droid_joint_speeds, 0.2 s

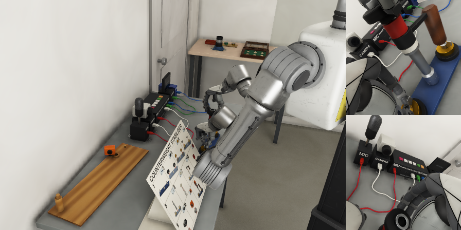R joints 36 23 -66 118 6 -98 77, 522 -9 1011, 0 1 -100, 100 2 0, 43, tips 13 19 134, 26 78 135, 7 78 135, -11 46 60. L joints 15 24 -62 108 -9 -76 68, 486 62 871, 0 -1 -100, -100 6 0, 2, tips 16 -37 135, 20 -62 136, 7 -48 68, -11 -46 60. Torso joints 911. Base. Camera -338 1028 1703, 65 -59 -48, -66 -75 3

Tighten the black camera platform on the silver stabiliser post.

[0.02, 0.00, -0.02, 0.02, 0.01, 0.01, -0.04, 0.71, 0.002, -0.065, 0.010, 0.006, 0.036, 0.007, 0.000, 0.033, 0.010, 0.000, 0.000, 0.000, 0.00, 0.00, 0.00, 0.00, 0.00, 0.00, 0.00, 1.00, 0.000, 0.000, 0.000, 0.000, 0.000, 0.000, 0.000, 0.000, 0.000, 0.000, 0.000, 0.000, 0.000, 0.000, 0.000, 0.00]
